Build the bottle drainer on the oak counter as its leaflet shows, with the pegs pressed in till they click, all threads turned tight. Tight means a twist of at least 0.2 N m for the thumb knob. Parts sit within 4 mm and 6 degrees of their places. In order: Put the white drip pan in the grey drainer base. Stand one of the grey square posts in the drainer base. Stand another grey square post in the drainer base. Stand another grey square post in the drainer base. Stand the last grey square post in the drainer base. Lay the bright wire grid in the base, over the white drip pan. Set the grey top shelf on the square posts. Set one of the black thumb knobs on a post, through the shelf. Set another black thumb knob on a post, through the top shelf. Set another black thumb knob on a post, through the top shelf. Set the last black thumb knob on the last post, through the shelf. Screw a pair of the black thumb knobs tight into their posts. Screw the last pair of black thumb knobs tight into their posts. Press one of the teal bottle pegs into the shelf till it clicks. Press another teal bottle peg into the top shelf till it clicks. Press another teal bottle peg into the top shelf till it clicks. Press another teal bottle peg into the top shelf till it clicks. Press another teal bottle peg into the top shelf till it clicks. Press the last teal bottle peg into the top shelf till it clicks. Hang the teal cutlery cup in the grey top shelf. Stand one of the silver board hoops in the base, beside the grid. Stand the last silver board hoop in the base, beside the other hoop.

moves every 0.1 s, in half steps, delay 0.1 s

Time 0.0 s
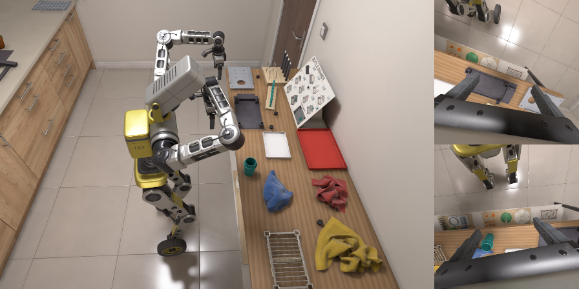C549 R501741497500600500481500598110e523698430 L510740595500600500481500598110e438690597

hold
R500494500 L500494500
R500480500e500482500 L500480500e500482500
R500464500e500464500 L500464500e500464500
R500456500e500456500 L500456500e500456500
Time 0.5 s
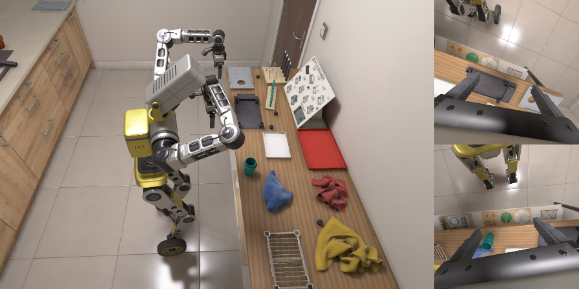C549 R501738497500600500481500598110e523697430 L510737596500600500481500598110e438689597

R500460500e500458500 L500458500e500458500
R500468500e500464500 L500468500e499464501
R500484500 L500484500e499480501
hold
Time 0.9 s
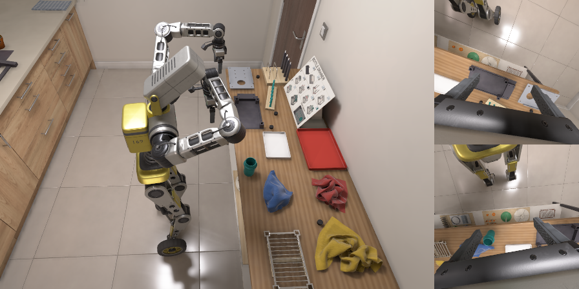C549 R501730497500600500481500598110e523688430 L510729595500600500481500598110e438680597

hold
hold
hold
L500500500 B500500497
B500500487
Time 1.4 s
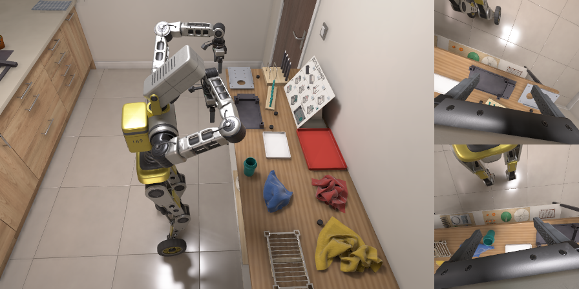C549 R501730497500600500482500598110e523687429 L510729595500600500482500598110e439679597

B500500471
L503500497 B500500456
B500500443
R500500497 B500500435
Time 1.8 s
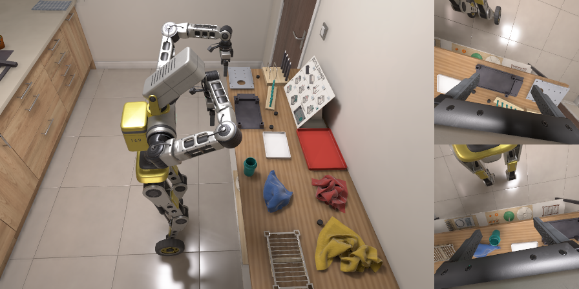C549 R502730490500600500491500600110e519687423 L522729587500600500491500600110e447679596

B500500430
B500500430
L501500499 B500500433
B500500440
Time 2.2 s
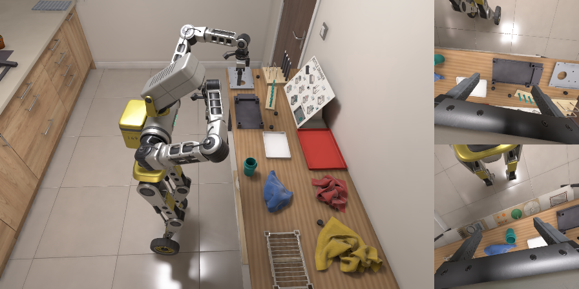C549 R503730474500600500514500599110e502687403 L545729564500600500514500599110e477679589

B500500451
L499500501 B500500466
L497500503 B500500482
R500500503
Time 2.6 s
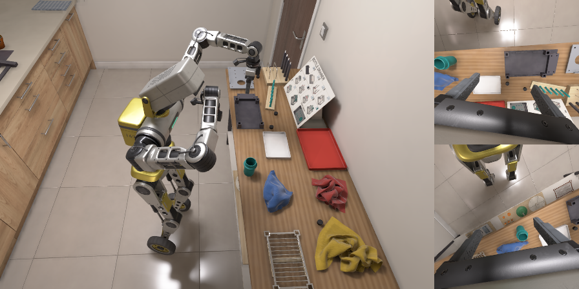C549 R502730466500600500525500597110e494687396 L553729551500600500525500597110e488679584

L499500504
hold
hold
hold
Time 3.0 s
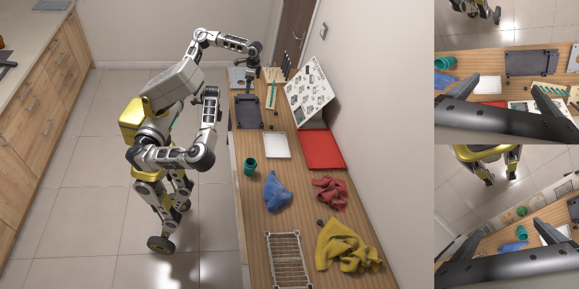C549 R502730467500600500525500597110e494687396 L553729552500600500525500597110e488679584

L500500500
L500500503
L499502507497498500500
L500504514496496499500
L500506523493496499500e487510513
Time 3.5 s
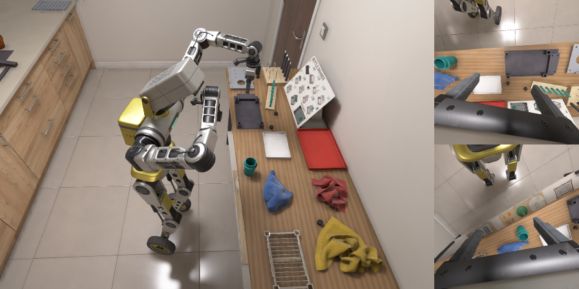C549 R502730467500600500525500597110e494687396 L553730553500600499524501597110e488680584

L499508530490496499500e483514517
L498512534489494497500e479522524
L498518537486492497500e476530527
L498524537483494497500e478536529
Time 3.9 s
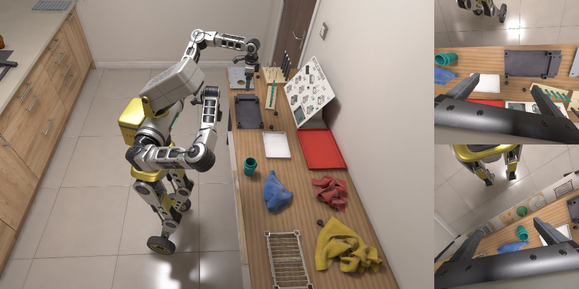C549 R502730467500600500525500597110e494687396 L553732559502600491520508598110e485684588

L498532537480494498500e476542530
L499538535479494496500e479550530
L500546528476496496500e484558529
L503554517474500498500e486564526
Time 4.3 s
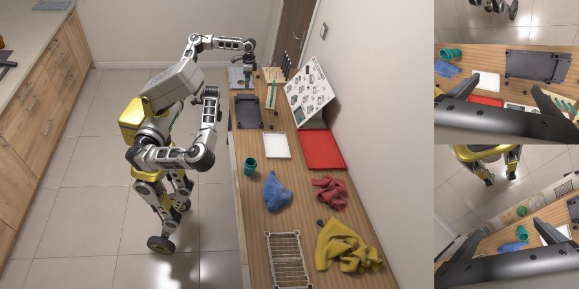C549 R502730467500600500525500597110e494687396 L552740567506596473516526595110e479696596

L506560506473502496500
L508566491473504496500e500574517
L514568474473508496500e516576510
L519570457473514496500e523576505
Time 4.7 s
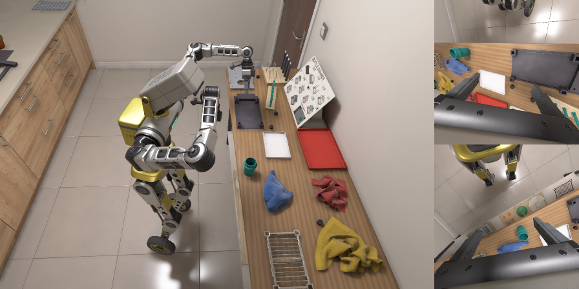C549 R502730467500600500525500597110e494687396 L554752567507590456519542589110e478708600

L523568439473518496500
L527562423474520495500e542570488
L527556412479524493500e548560479
L528546402484530490500e556550471
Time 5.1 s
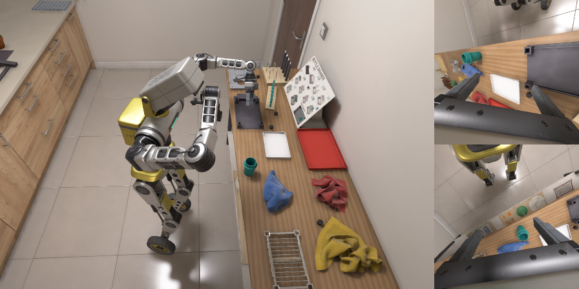C549 R502730467500600500525500597110e494687396 L560768550501578437535558573110e488727597

L525542396490534490500e563540464
L522536399497538489500e566528458
L520530408503540486500e566514455
L517526416510542481500e566502452
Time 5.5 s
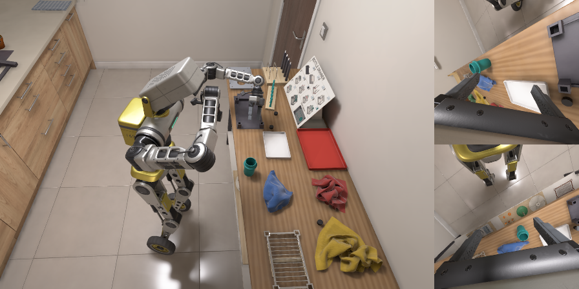C549 R502730467500600500525500597110e494687396 L564775531491576435555558560110e499733591

L517522428514544480500e561494451
L519518440518544478500e560480449
L519512454522542477500e550474454
L521504464525542477500e544468454
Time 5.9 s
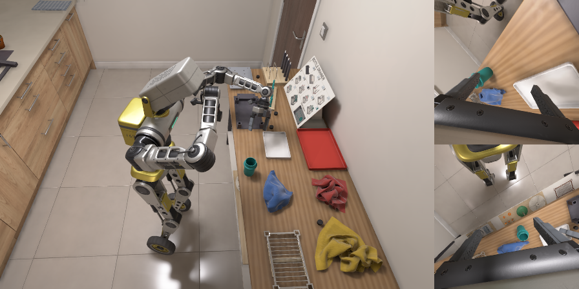C549 R502730467500600500525500597110e494687396 L569780515483586451583539541110e515730578

L522498474526540478500e542462454
L527492484528536480500e539454454
L527488492527532481500e529456461
L527484498527530481500e522458463
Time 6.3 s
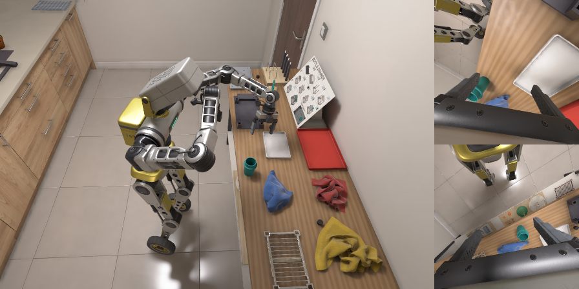C549 R502730467500600500525500597110e494687396 L574778511487596474596519521110e523721568

L527482501525526483500e519462466
L527480504522522485500e512460470
L524478507518518487500e509462476
L520480508517516488500e507474481
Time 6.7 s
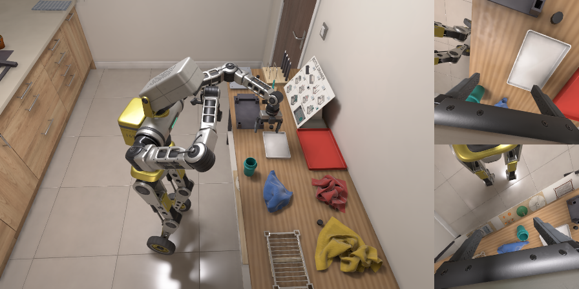C549 R502730467500600500525500597110e494687396 L580774512495600492600506506110e526713561

L516482507514512491500e504478484
L510490504511508494500e503486489
L507492501e500490494
hold
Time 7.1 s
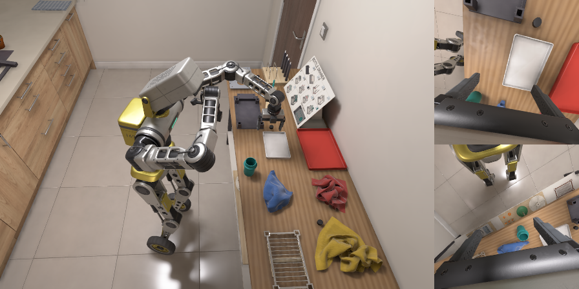C549 R502730467500600500525500597110e494687396 L582771513500600500600500500110e527710559

hold
hold
L500518500500500500460
L499538501501500499460
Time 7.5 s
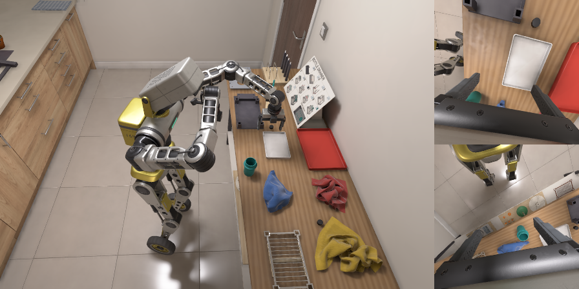C549 R502730467500600500525500597110e494687396 L582772513500600500600500500109e527709559

L500554503501500499460
L501560501500500500460
L501552501500500500472
L500536500
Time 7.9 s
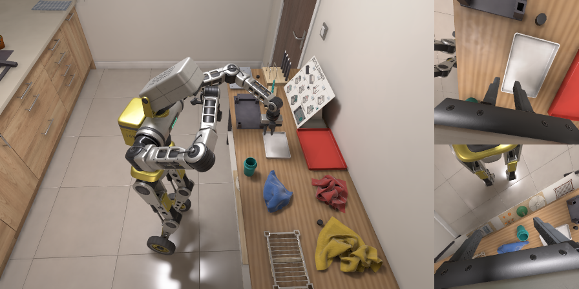C549 R502730467500600500525500597110e494687396 L582783513500600501600500500028e528714559

L499518499
hold
hold
hold
L502520510
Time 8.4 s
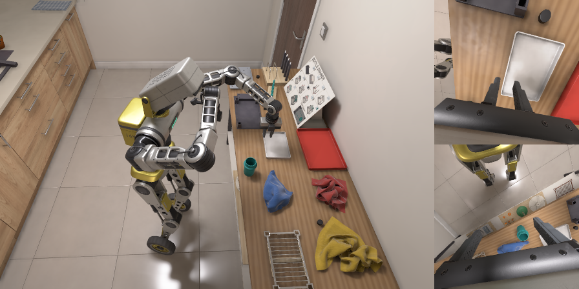C549 R502730467500600500525500597110e494687396 L582787513500600501600500500028e528716558

L500542517
L499562516e499520501
L500568508499500499500
L500560503
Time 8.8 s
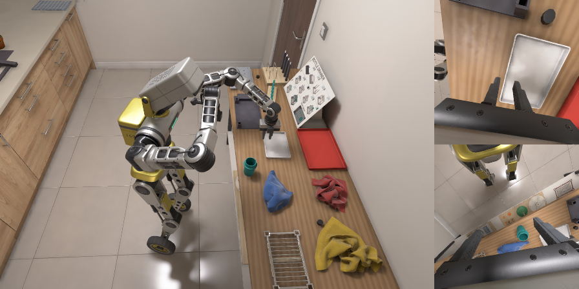C549 R502730467500600500525500597110e494687396 L582794516500600501600500500028e528719559

L500546500
L500536500
L500530500
L500518500
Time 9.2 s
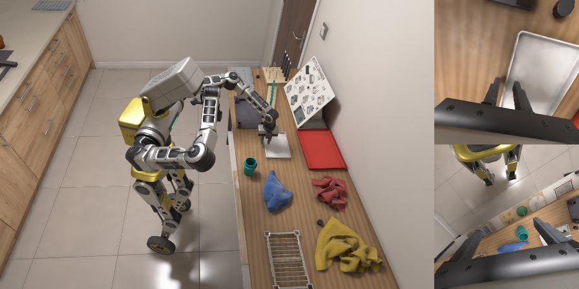C549 R502730467500600500525500597110e494687396 L582806516500600500600500500028e528726557

hold
hold
L500498500500500500472
hold
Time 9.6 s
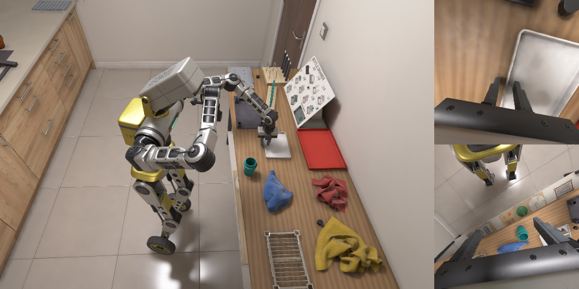C549 R502730467500600500525500597110e494687396 L582808516501600500600499500028e528726557

L500500500
hold
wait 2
L500474503500496500500
L499448507500488500500
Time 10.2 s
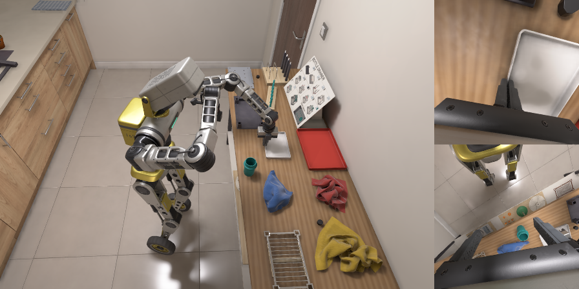C549 R502730467500600500525500597110e494687396 L582807516500600500600500500002e528725557

L496434518500468500500
Re500500500 L489440528500450500500e485464533
L488452536500438500500e482470536
L488468538500432500500e482482533
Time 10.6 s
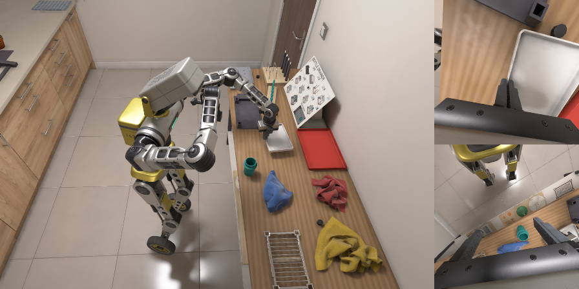C549 R502730467500600500525500597110e494687396 L581794521501600500596499527002e525718564

L488480538500432500500e481488531
L487486540500432500500e482492530
L488486538500432500500e479492530
L488492538500432500500e479490527
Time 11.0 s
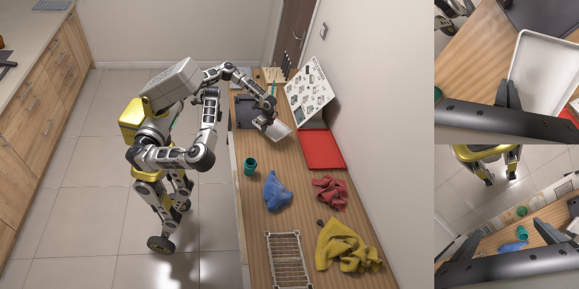C549 R502730467500600500525500597110e494687396 L578790529500600500570500571002e521716571

L488496538500432500500
L488496538500430500500
L487496540500430500500
L487498540501432499500
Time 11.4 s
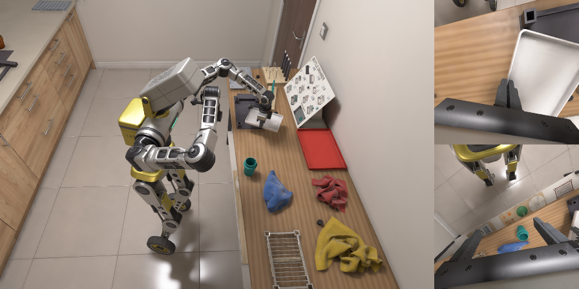C549 R502730467500600500525500597110e494687396 L576789536500600500532500595002e518716575

L488500538501432499500
L488502538500432500500e479496522
L488502538500432500500
L488500538501432501500
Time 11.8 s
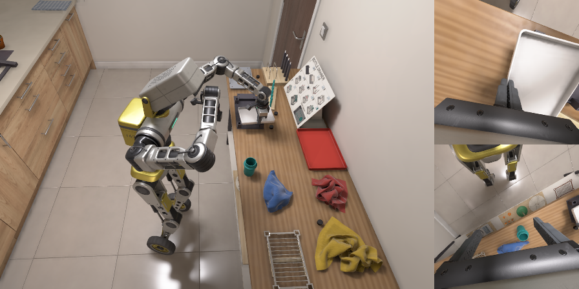C549 R502730467500600500525500597110e494687396 L573789546500600500475500597002e512716582

L487502540501432501500
L487502540500432500500
L487502537500432500500
L488502538501432501500
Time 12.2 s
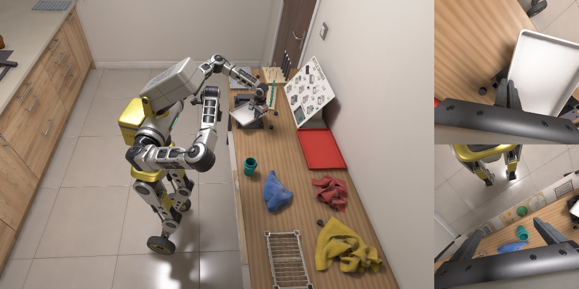C549 R502730467500600500525500597110e494687396 L570790553500600500436500576002e508716585

L488504538501432501500e480498514
L488506538500432500500e479498516
L488506536500436500500e480502514
L489506534501442501500e483504512
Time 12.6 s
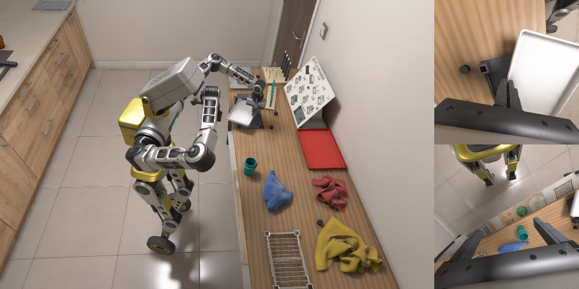C549 R502730467500600500525500597110e494687396 L568791561499600500406499535002e504717589

L492508526501454501500e485506510
L493508519500468500500e492504506
L496506510500484500500e494498503
hold
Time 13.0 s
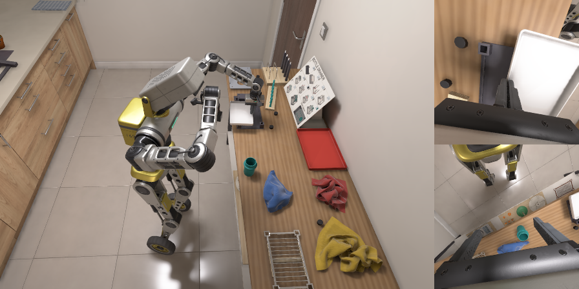C549 R502730467500600500525500597110e494687396 L565793568499600500400499499002e500718591

hold
hold
L516502515
L536506535
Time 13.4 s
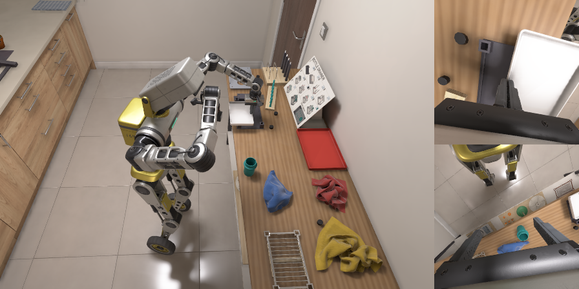C549 R502730467500600500525500597110e494687396 L566793568499600500400499499002e501718590

L553508549
L559510554
L549512547500498500500
L533516532
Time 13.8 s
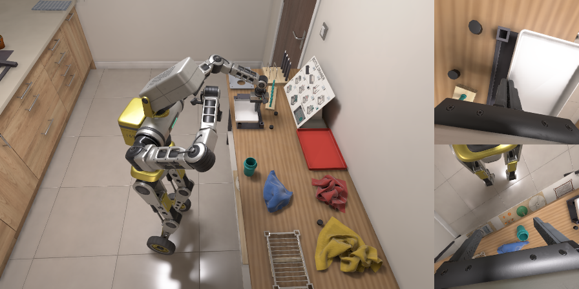C549 R502730467500600500525500597110e494687396 L576794577499600500400499499002e508719586

L517522517
L506526506
L501528501
L501530501
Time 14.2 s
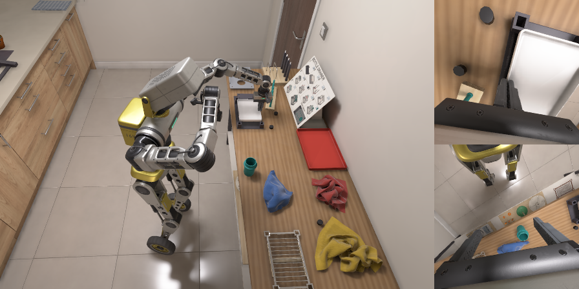C549 R502730467500600500525500597110e494687396 L580799581499600499400499498003e512721582

L501530501
L500530500503500500516
L499532501
hold
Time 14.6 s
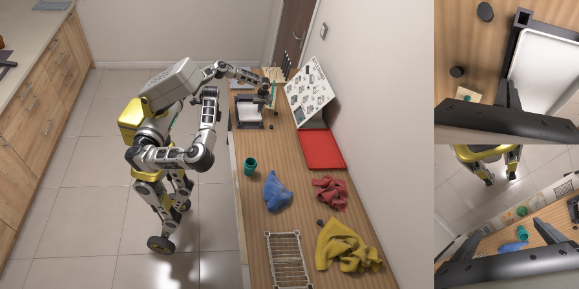C549 R502730466500600500525500597110e494687396 L580804581499600500400499498019e513724580

L500502500
hold
hold
hold
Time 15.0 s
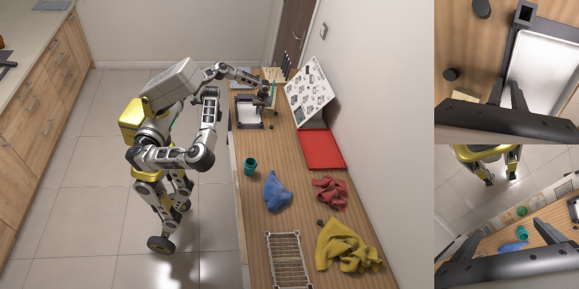C549 R502730467500600500525500597110e494687396 L580806581499600500400499498018e513725580

hold
hold
hold
L501480501
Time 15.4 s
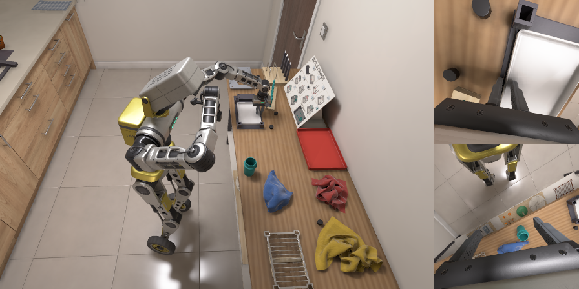C549 R502730467500600500525500597110e494687396 L580806582499600500400499498018e513724580

L501456501
L501434499e490468513
L500420500e486464512
L500412500e486466512
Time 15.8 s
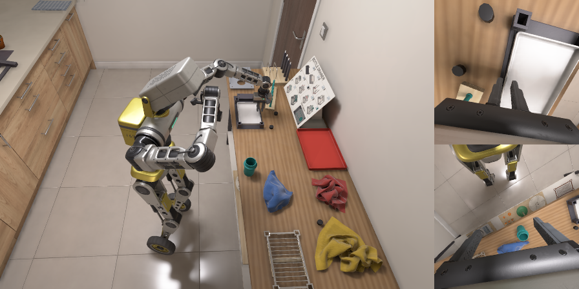C549 R502730467500600500525500597110e494687396 L580795582499600500400499498018e511719583

L499412501e487474510
L500428500e493476504
L500450500
L500474500
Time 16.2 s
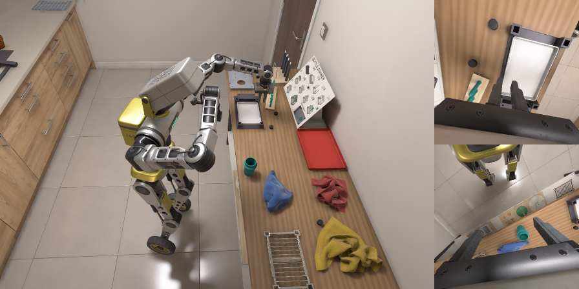C549 R502730467500600500525500597110e494687396 L580779582499600500400499498018e509714584

hold
hold
hold
B500500499
B500500494
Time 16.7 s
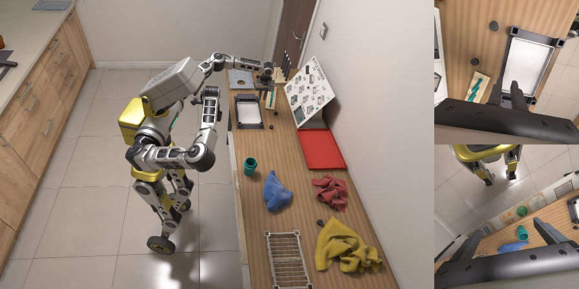C549 R502730467500600500525500597110e494687396 L580776582499600500400499498018e509713584

B500500486
B500500477
L501500499 B500500470
B500500463
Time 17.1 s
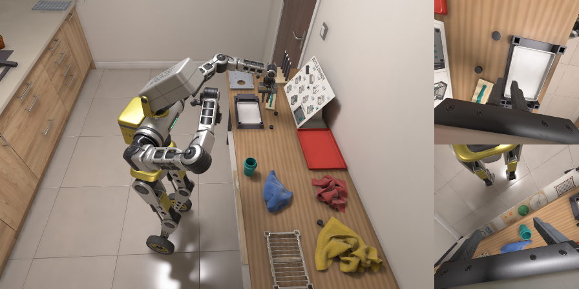C549 R501730462500600500531500595110e488687392 L586776572499600500400499504018e516713579

L500500497 B500500456
L500500497 B500500450
R500500497 B500500444
L501500499 B500500438
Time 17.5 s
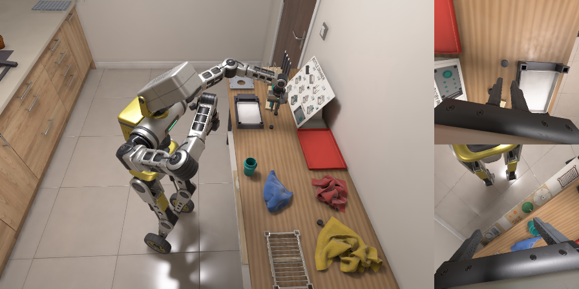C549 R498730453500600500545500589110e475687385 L599776549499600500402499519018e530713566

B500500433
B500500428
B500500425
B500500422
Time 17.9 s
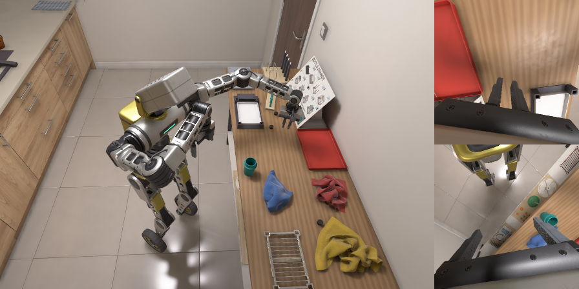C549 R492730439500600500563500578110e455687378 L610776512499600500408499539018e546713543

B500500419
B500500417
L500498497 B500500416
B500500415
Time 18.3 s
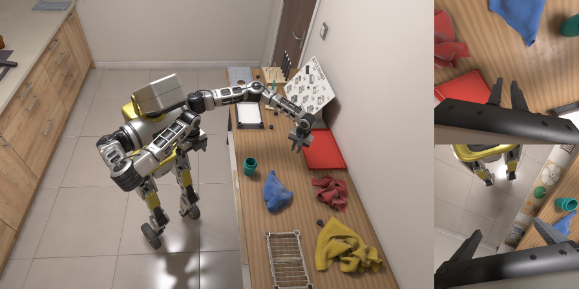C549 R482730428500600500578500563110e436687376 L613776473499600501418499558018e556713522

L500500500 B500500415
B500500417
B500500419
B500500421
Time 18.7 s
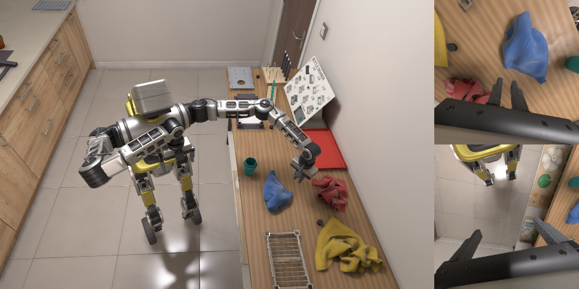C549 R468730417500600500591500541110e410687379 L606776428499600501436499576018e563713489

B500500424
B500500428
B500500432
B500500437
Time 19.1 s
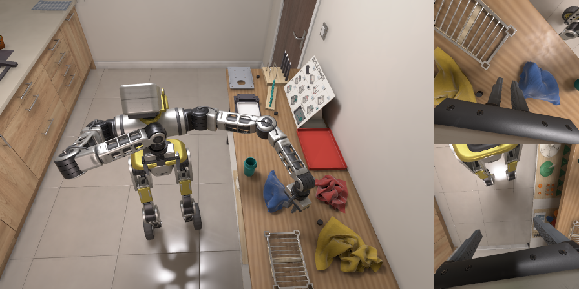C549 R453730411500600500598500520110e388687387 L591776391499600501454499589018e562713459

B500500442
L501500501 B500500448
B500500455
R501500501 B500500462
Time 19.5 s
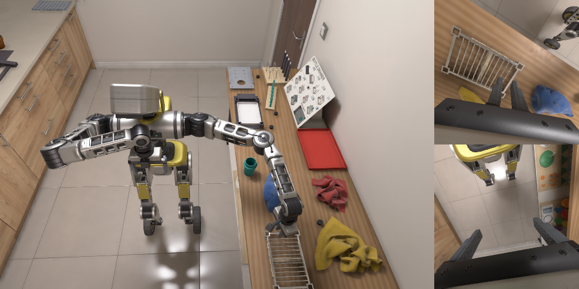C549 R441730409500600500600500502110e370687398 L572776364500600501471499596018e556713433

L501500501 B500500468
B500500476
L501500501 B500500484
L503500503 B500500491
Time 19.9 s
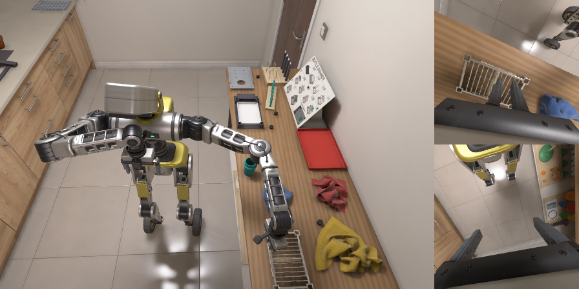C549 R435730408500600500600500494110e364687403 L563776354500600501479499598018e552713424

B498500497
B494500500
R501500501 B487500501
B479500500
